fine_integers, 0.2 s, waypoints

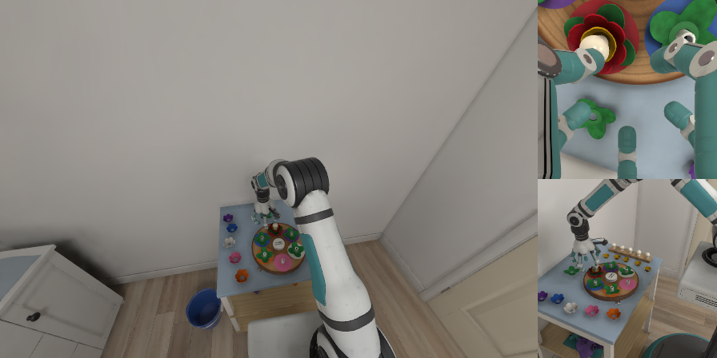R 623 112 107, -5 -9 -99, 42 90 -11, 69, tips 0 -43 146, 40 -13 146, 25 34 147, -25 34 147, -40 -13 146. Base. Camera 28 177 873, 77 -10 -63, -13 -99 0
62253,11182,10721,-6696,-30308,1590,6905,0,-4256,14648,4036,-1325,14648,2539,3408,14650,-2517,3427,14654,-4034,-1312,14642,0,0,0

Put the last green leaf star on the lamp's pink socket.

66690,10506,10457,-9058,-29692,1562,6940,0,-4256,14658,4035,-1304,14642,2489,3435,14674,-2525,3417,14638,-4074,-1273,14627,-3,4,0
